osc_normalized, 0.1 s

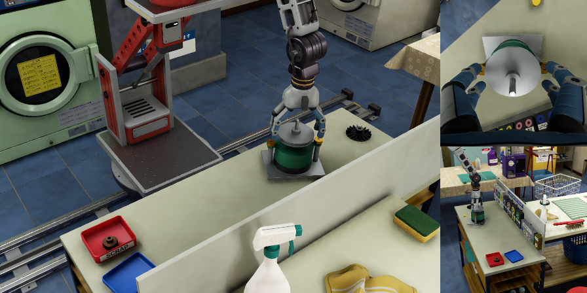R 780 31 125, 0 0 -100, 50 87 0, 108, tips 18 -62 147, 18 62 147, -18 62 147, -18 -62 146. Base. Camera 1548 -766 911, -65 45 -61, 57 82 0

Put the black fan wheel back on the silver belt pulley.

[-0.001, 0.000, 0.092, 0.000, 0.000, 0.000, -0.71, 0.000, 0.000, 0.000, 0.000, 0.000, 0.000, 0.000, 0.000, 0.000, 0.000, 0.000, 0.000, 0.000, 0.000, 0.000]
